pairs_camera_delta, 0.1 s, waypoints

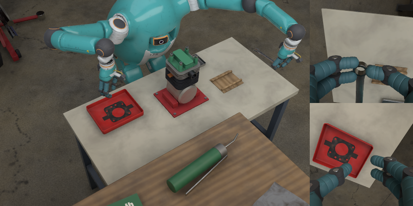R -189 -53 1516, -1 66 75, -46 66 -59, 28, tips 0 -23 145, 12 22 147, -12 22 147. L 601 -178 1720, -2 53 85, -81 48 -32, 10, tips 0 14 129, 12 -12 131, -12 -14 132. Base. Camera 1374, -1 -66 -75

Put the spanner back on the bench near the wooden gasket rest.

R: position x=+0 y=+0 z=+0 grip=-1 thumb thumb_x=+0 thumb_y=+0 thumb_z=+0 index index_x=+0 index_y=+0 index_z=+0 middle middle_x=+0 middle_y=+0 middle_z=+0 | L: position x=+35 y=+80 z=+114 rotation rx=-0.5 ry=-0.3 rz=-0.8 grip=-10 thumb thumb_x=+0 thumb_y=-12 thumb_z=-8 index index_x=+0 index_y=+11 index_z=-7 middle middle_x=+0 middle_y=+12 middle_z=-8 | base forward=+0 left=+0 turn_left=+0.0
